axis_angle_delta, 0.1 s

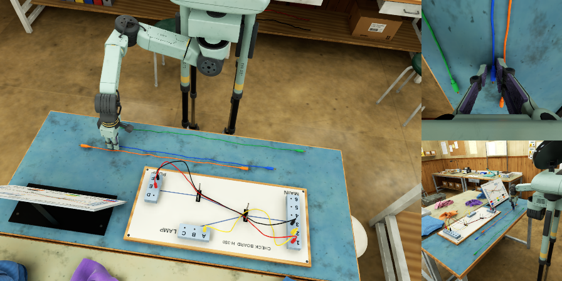R 593 -343 820, 0 -10 -100, 100 -2 0, 19. Base. Camera 1247 90 1860, -58 -3 -82, -14 99 5

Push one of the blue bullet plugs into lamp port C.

position: 0.0 0.0 -0.2; gripper: 0.0
